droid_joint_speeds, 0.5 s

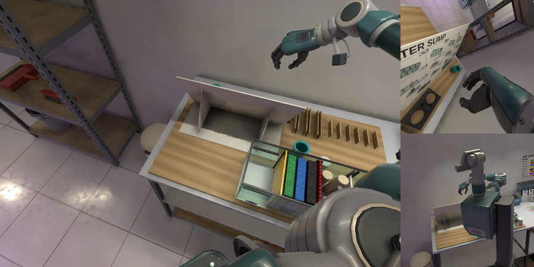R joints 88 92 -90 78 119 -55 -77, 491 -565 294, 27 -23 -93, 68 73 1, 25, tips 15 26 124, 24 67 125, 6 67 126, -10 40 66, -21 39 60. Torso joints 776. Base. Head -28 54. Camera 116 -41 707, 51 -27 -81, -47 -88 0

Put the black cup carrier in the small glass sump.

[-0.21, -0.23, -0.46, -0.51, 0.82, 0.45, -0.90, 0.73, 0.000, 0.000, 0.000, 0.000, 0.000, 0.000, 0.000, 0.000, 0.000, 0.000, 0.000, 0.000, 0.000, 0.000, 0.000, 0.005, 0.000, 0.000, 0.000, 0.00, 0.00]
